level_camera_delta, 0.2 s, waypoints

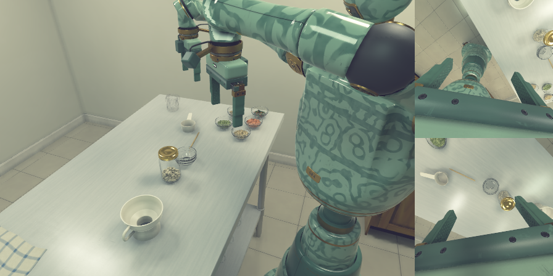R -72 359 996, -1 100 0, 39 1 -92, 110. L 30 305 593, 0 100 0, -36 0 93, 110. Camera 729, -2 54 84, 100 4 0

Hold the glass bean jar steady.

R496517488504478508500 L500500500
